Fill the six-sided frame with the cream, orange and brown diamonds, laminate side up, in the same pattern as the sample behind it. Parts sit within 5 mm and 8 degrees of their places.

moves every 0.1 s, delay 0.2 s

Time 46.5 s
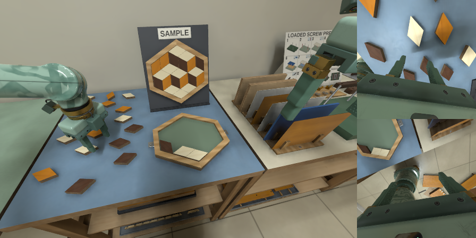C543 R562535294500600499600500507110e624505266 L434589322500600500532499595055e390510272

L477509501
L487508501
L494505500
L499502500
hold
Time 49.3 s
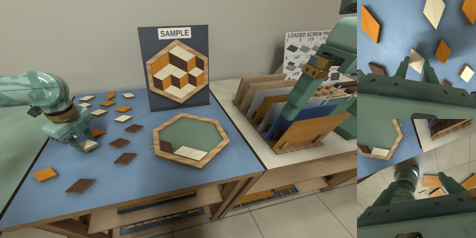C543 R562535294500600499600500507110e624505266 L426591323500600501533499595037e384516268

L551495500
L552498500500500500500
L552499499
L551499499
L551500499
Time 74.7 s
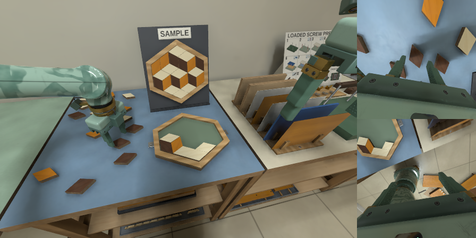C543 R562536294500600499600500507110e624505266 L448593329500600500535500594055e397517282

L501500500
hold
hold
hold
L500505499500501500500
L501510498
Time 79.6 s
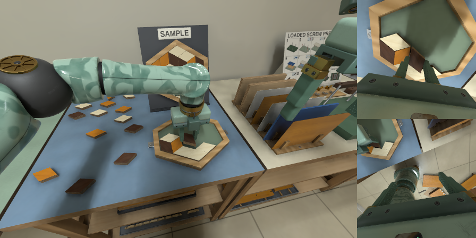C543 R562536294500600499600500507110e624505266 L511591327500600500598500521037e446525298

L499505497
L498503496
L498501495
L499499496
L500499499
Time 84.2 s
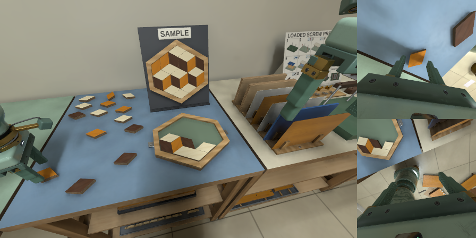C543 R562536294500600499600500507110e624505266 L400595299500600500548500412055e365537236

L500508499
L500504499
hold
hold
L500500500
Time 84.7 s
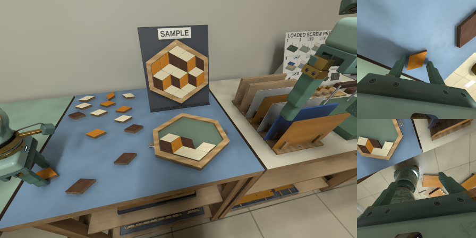C543 R562536294500600499600500507110e624505266 L400598299500600500548500412055e365538235

L500500500500500500460
L500499500500500500460
L500499499500500500463
hold
L500499500
L502493500500499500500
L504486501500498500500
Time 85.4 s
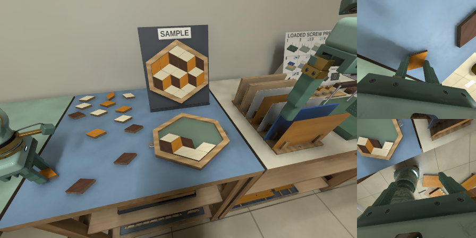C543 R562536294500600499600500507110e624505266 L400598299500600500548500412037e365538235

L512479503500496500500
L522476506500494501500
L536480509500490501500
L547487512500486500500
L552494513500484500500e516489542
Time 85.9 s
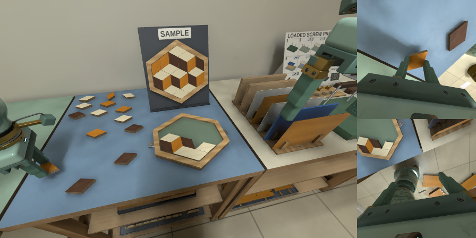C543 R562536294500600499600500507110e624505266 L405590300500600500553500415037e366536239

L553498513501484500500
L552499513501484500500
L552500513500484499500
L553500513501484499500
L554499513501483499500
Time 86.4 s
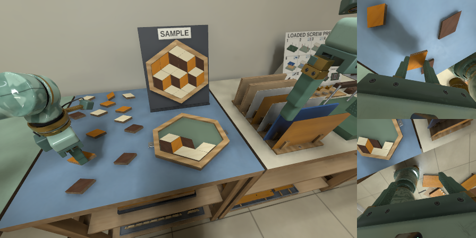C543 R562536294500600499600500507110e624505266 L435587308499600500577501436037e380530267

L553499514501483499500
L553500514501484500500
L553500514501484500500
L553499514501484499500
L553499514501484499500
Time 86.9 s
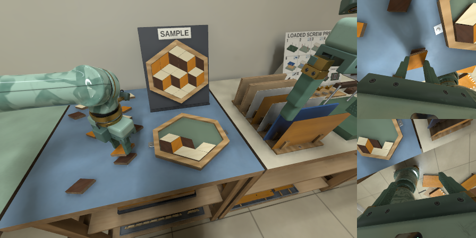C543 R562536294501600499600500507110e624505266 L465587315499600500593501462037e402524287

L553500514501484499500
L553500514501484499500
L553499514501484499500
L553499514501484499500
L551500514502484499500
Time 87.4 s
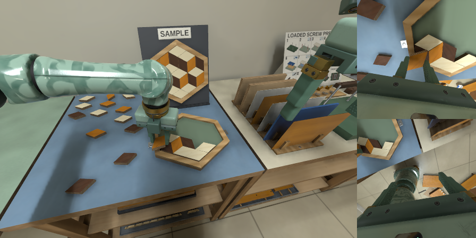C543 R562536294501600499600500507110e624505266 L491587322499600499599501489037e425522295

L546501512502486499500
L537503510501489499500
L526505507501492499500
L516505505501494499500
L507504503
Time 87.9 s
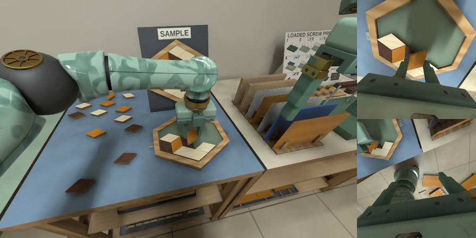C543 R562536294500600499600500507110e624505266 L516588328499600499599501516037e452523297

L502502501
L500501500
hold
hold
hold
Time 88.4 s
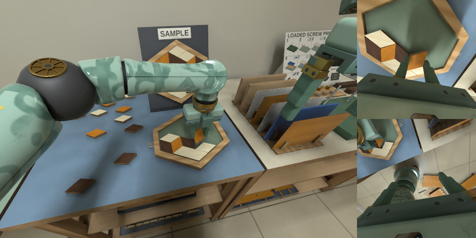C543 R562536294500600499600500507110e624505266 L521590329500600500598500521037e457525296

hold
L500502499
L500505499
L500507499
L500508499
L499507499
L499506498
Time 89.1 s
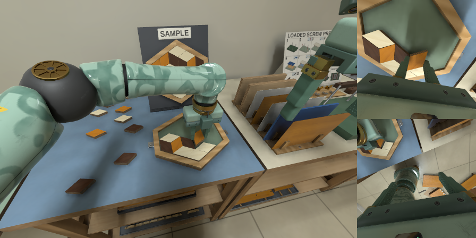C543 R562536294500600499600500507110e624505266 L521592329500600500598500521037e457527297

L499503495
L499500494
hold
L500499499
hold
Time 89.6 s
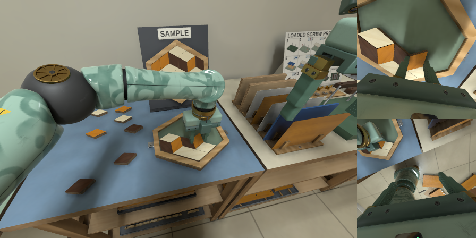C543 R562536294500600499600500507110e624505266 L520595328500600500598500521037e456527297

hold
L500500499500500500518
hold
hold
L500499500
L498496501500501500500
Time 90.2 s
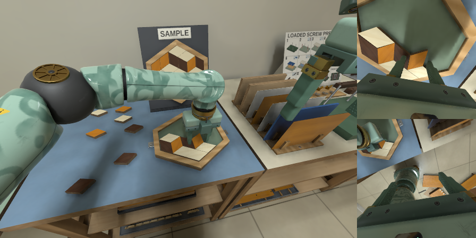C543 R562536294500600499600500507110e624505266 L520595327500600500598500521055e456527297

L495491502500502500500
L488488505500504500500
L478488508500507500500
L468490513500511500500
L459494518499515500500
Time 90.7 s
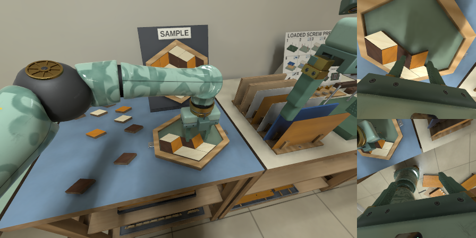C543 R562536294500600499600500507110e624505266 L518592329500600500598500517055e453526297

L454497519499516501500
L453499519500516501500
L453499520500517500500
L453500520499517500500
L453500520500516500500
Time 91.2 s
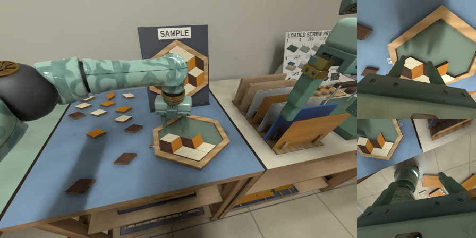C543 R562536294500600499600500507110e624505266 L493589339500600500599500487055e432528298

L454500520500516501500
L453500519500516501500
L454500519500516500500
L453500520500517500500
L453500520500517500500
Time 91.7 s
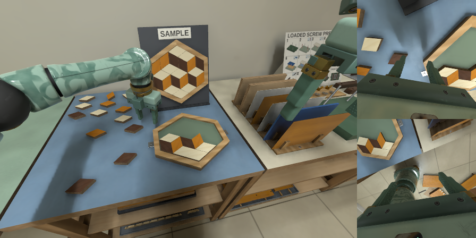C543 R562536294500600499600500507110e624505266 L468589351500600500591500458055e419533295

L458502518500515501500
L464505515500513501500
L474508511500509500500
L484509507500506500500
L492507504
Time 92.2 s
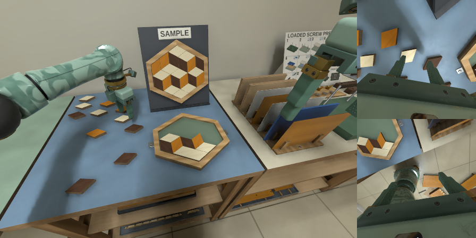C543 R562536294500600499600500507110e624505266 L445591361500600500575500434055e416538294

L497504501501501501500
hold
hold
hold
hold
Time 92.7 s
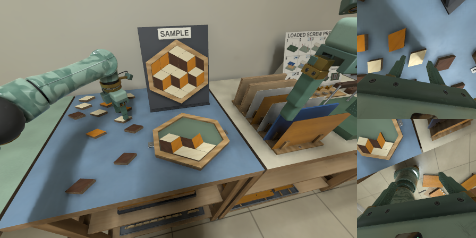C543 R562536294500600499600500507110e624505266 L442594362500600500573500431055e416539294

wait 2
L500505499
L500511499
L499512499500501500500
L499509499
L500504499
